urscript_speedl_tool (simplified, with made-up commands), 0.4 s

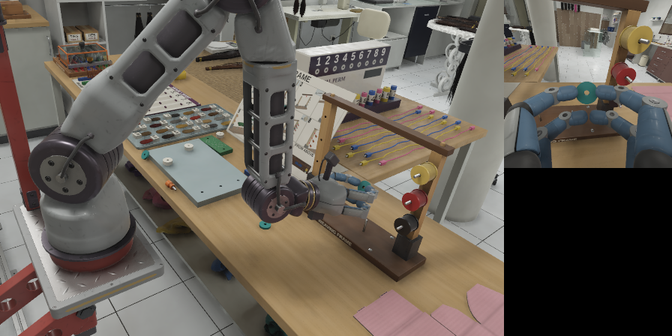R 279 474 728, 87 22 45, 48 -12 -87, 21, tips 19 -20 131, 18 17 131, -18 9 128, -18 -8 128. Base. Camera 648, 4 51 86, 100 -8 0

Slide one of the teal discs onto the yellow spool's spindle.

speedl(in_tool([0.071, 0.162, -0.018, 0.23, 1.00, 0.27]), a=5)
rq_move(241)
set_thumb([0.000, 0.000, 0.000])
set_index([0.000, 0.000, 0.000])
set_middle([0.000, 0.000, 0.000])
set_ring([0.000, 0.000, 0.000])
set_base([0.000, 0.000, 0.000])
